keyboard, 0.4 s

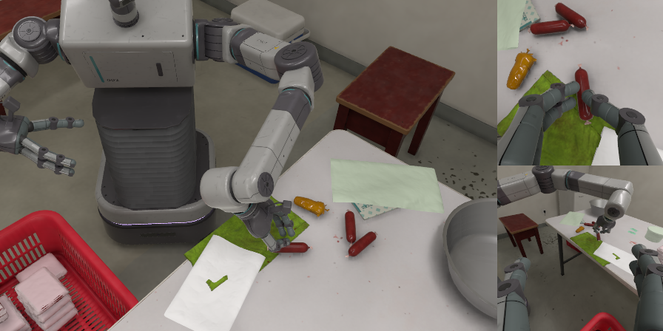R -330 694 696, 94 32 10, 14 -12 -98, 126, tips 0 -75 146, 12 74 147, -12 74 147. L 122 889 617, 59 80 9, -11 19 -98, 4, tips 0 11 145, 12 -9 147, -12 -12 147. Camera 948, 3 73 68, 100 -4 0

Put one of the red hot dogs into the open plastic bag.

L> a11 f6 i1 q1 z31 thumb 0 9 0 index 0 -9 1 middle 0 -10 0
